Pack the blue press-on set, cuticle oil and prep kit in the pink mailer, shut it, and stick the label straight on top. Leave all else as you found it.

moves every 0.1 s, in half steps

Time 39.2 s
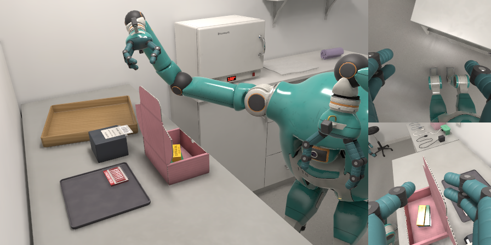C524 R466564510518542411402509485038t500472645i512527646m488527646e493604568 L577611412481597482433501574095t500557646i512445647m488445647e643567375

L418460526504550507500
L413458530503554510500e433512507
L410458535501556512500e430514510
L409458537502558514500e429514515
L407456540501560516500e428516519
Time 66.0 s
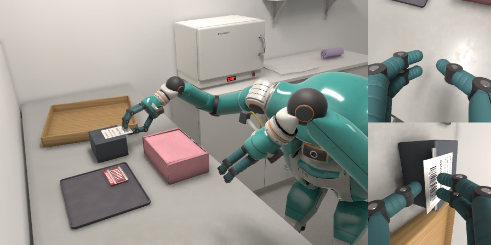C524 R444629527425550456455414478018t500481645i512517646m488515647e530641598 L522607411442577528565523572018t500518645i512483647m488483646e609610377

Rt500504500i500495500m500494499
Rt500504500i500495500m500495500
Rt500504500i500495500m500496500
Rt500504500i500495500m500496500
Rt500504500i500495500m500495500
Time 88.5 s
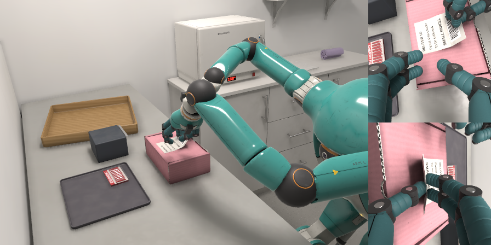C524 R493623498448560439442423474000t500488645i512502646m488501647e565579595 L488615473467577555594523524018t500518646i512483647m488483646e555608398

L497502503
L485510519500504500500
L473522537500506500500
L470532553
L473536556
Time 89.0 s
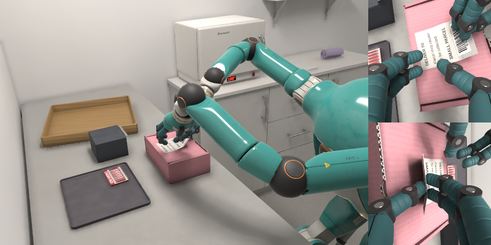C524 R493623498448560439441423474000t500488645i512502646m488501647e565579595 L483619480469577556595523521018t500518646i512483647m488483646e553608406

L481536543
L490534524
L497530509
L499528502
L498528501
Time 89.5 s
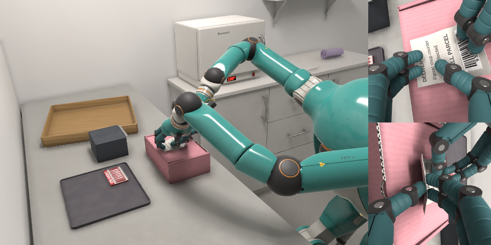C524 R493623498448560439442423474000t500488645i512502646m488501647e565578595 L481626486468576557595523521015t500515644i512483647m488483646e553611411

R500500500 L498532499t500503501
Rt500507497m500494497 L498532499t500505502
Ri500495498m500493496 L497532497m500500501
Rt500508497 Lt500507503
Lt500508504
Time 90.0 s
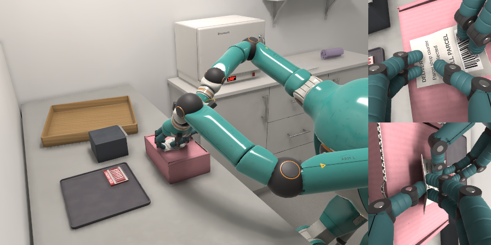C524 R493623498448560439442423474000t500488645i512501646m488501646e565578594 L481627487468575557595524521014t500514644i512483647m488483646e553611410

Rt500506497i500496498m500494497 Lt500509504
Rt500502499i500499499m500498499 Lt500510504m500500502
R498498501t500499500i500501500m500501500 Lt500511504
Rt500498500i500503500m500502500 Lt500511504
R498496501t500497500i500504500m500504500 Lt500512504
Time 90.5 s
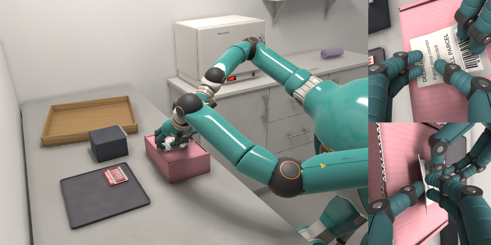C524 R493623497448560439442423474001t500485646i512503646m488502646e565578594 L481626486468575557595524521014t500515644i512483647m488484646e553611410

Rt500496499i500505500m500505500 Lt500512504
R497498503t500493499i500512500m500513500 Lt500513504
R501498504t500494499i500511501 Lt500514504
R506498505t500496499
R511500507 Lt500515504m500498502
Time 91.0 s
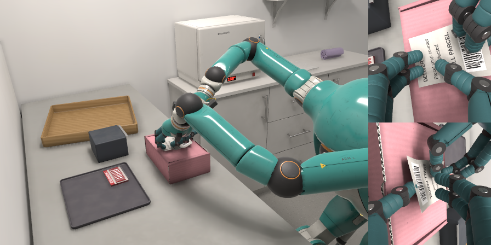C524 R494622497448560439442423474023t500475646i512514646m488515646e566579595 L481626486468575558595524522015t500516645i512483647m488485646e553611410

R513498509 L498534499m500497502
R509498508t500503499
Lt500513504m500496502
Rt500504498 Lm500495501
R501500504
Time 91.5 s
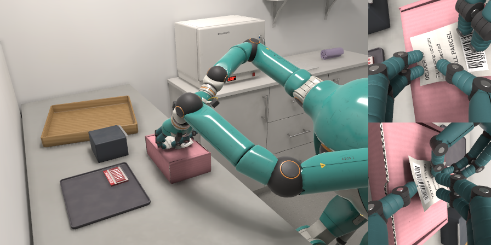C524 R495622498448560439442423474023t500476645i512516647m488516647e567580596 L481626487468575558595523522017t500518645i512483647m488485647e553611410

Rt500504498 Lt500513503m500494501
hold
R501500502t500503499
Lt500513504m500501500
Rt500503500 Lm500502499
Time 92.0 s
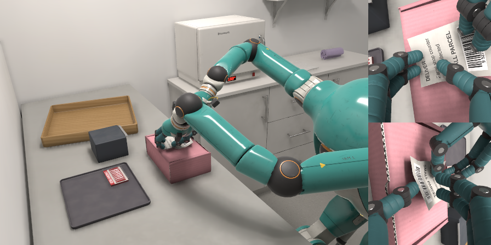C524 R495622499448560439442423474021t500478645i512516647m488516647e567580597 L481626487468575558595523522019t500518645i512483647m488481647e553611410

hold
Lm500502499
hold
Lt500512505m500502500
hold
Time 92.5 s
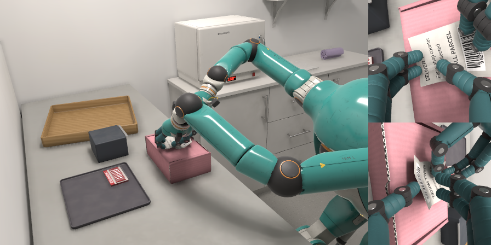C524 R496622499448560439442423474020t500479645i512516647m488516647e567580597 L481626487469575558595523522018t500518645i512483647m488482647e553611411

Lt500512504
R501502502t500501499 Lt500512504
R503502503
R506500505
R506500505
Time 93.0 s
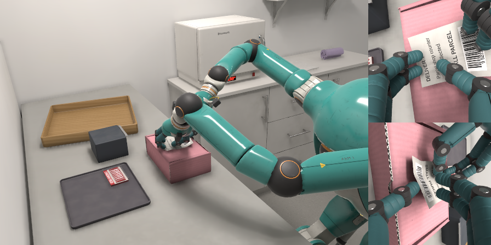C524 R496622499448560439442423474021t500478645i512516647m488516647e567581597 L481626487469575558595523522018t500518645i512483647m488483647e553611410

Lt500511503
R501502502t500500501
Rt500502501
Rt500503501
Rt500503500 Lm500500499
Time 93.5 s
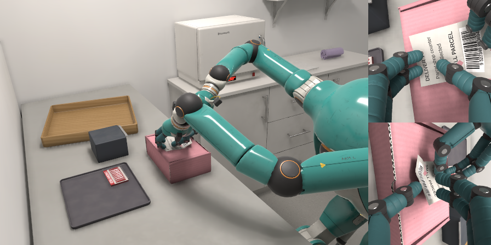C524 R497622500448560439442423474018t500481646i512516647m488516647e568582598 L481626487468575558595523522017t500518645i512483647m488483647e553611410

hold
R494504500 Lt500510504
Lt500510503
R494504500 Lm500500501
hold
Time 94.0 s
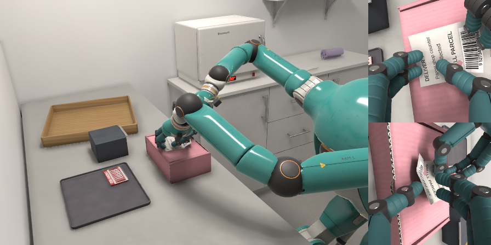C524 R497622500448560439442423474017t500482646i512516647m488516647e568582598 L481626487469575558595523522017t500517645i512483647m488483646e553611410

hold
hold
R513498509 Lt500510504
R529492521 L494530495
R529486535 L494518495
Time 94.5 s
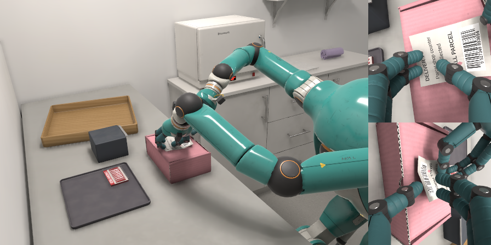C524 R501620503448560439442423474017t500482646i512516647m488516647e570586601 L481626487469575558595523522017t500517645i512483647m488483647e553611410

R516480547 L497504497
R496474557e530540524 L504490507
R481470564 L512480519
R476472568 L510480528t500501500
R475472564 L504494528t500494498
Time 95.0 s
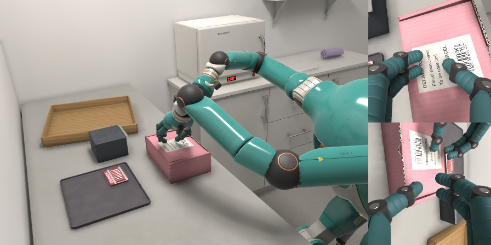C524 R498613520448560439442423474017t500482646i512516647m488516647e578597608 L482623491469577556595523521026t500526648i512483647m488483647e552608413

R478478552 L499514519t500492497
R484484538 L500526506
R491492519 L500532500
L499528498
L497526497
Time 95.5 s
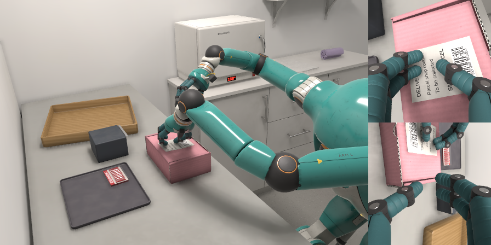C524 R496609527448560439442423474017t500482646i512516647m488516647e579600609 L483626493468576557595524521018t500517645i512483647m488482647e552610414

L497522497
R496502501 L496502499m500502500
L493484504t500502501
L487478519m500502499
L486484531
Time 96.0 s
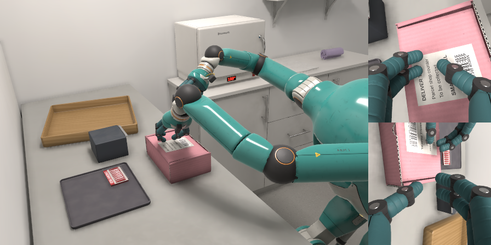C524 R495610527448560439442423474017t500482646i512516647m488516647e579600609 L481624495469577556595523521018t500518646i512483647m488484646e552607417

L490506524m500500499
L495524510m500499500
L498532501
L500526500
L499526498t500501501
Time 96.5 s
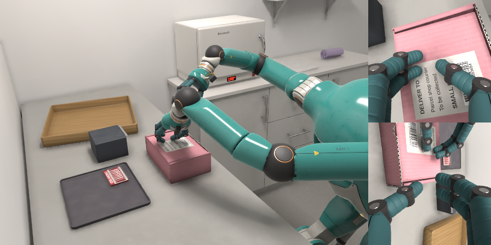C524 R496609527448560439442423474017t500482646i512516647m488516647e579600609 L480627498468576557595524521016t500516644i512483647m488482646e552608420

L498522499
L497504497t500503502m500501501
L499484498t500504502m500502501
L508462500e500484506
L517446501t500501500m500501500
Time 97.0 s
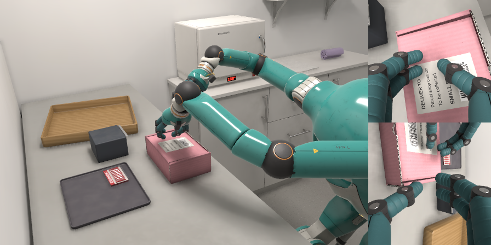C524 R495610527448560439442423474017t500482646i512516647m488516647e579600609 L481621498469576556595523521019t500519646i512483647m488483647e552606421

L513464502
L504488501t500499499
hold
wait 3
R502500499
R502498499
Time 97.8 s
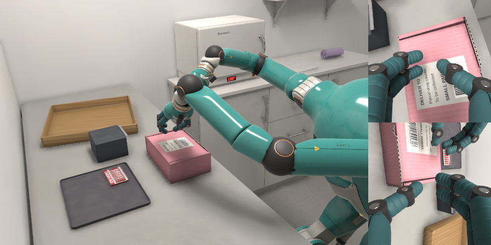C524 R496610527448560439442423474017t500482646i512516647m488516647e579600609 L483618498469576556595523521018t500518645i512483647m488483647e552604421

R502498501
hold
R500500500
hold
L507510504
L522530517
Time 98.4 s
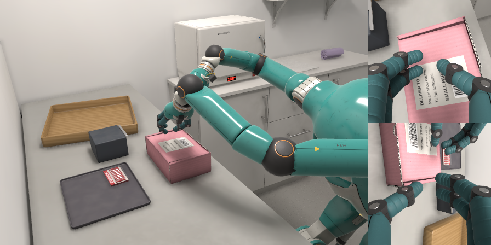C524 R496609527448560439442423474017t500482646i512516647m488516647e579600609 L483619498469576556595523521018t500518645i512483647m488483647e552604420

L527544519
L515548510
L502540501
L500528500
L499518498
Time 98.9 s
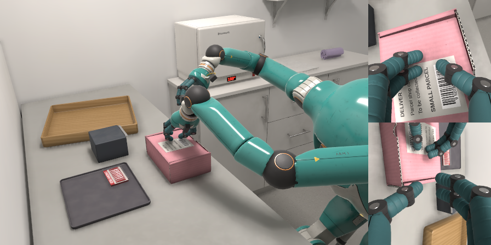C524 R496609527448560439442423474017t500482646i512516647m488516647e579600609 L487627501468575557595524522017t500516645i512483647m488482646e552611418

L500496494t500502501m500501500
L502482487
L510480476t500502501
L515496473
L509524483t500500501
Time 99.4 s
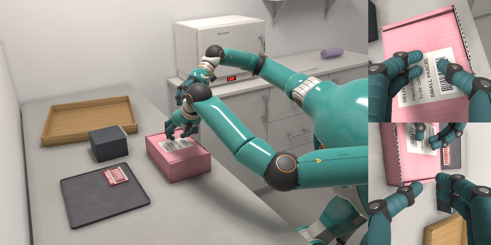C524 R496609527448560439442423474017t500482646i512516647m488516647e579600609 L489625497469576556595523521019t500519646i512483647m488483647e552611414

L503534495t500499500
L499526498t500499500
L497516497t500502500
L498496492
L502482485t500503501
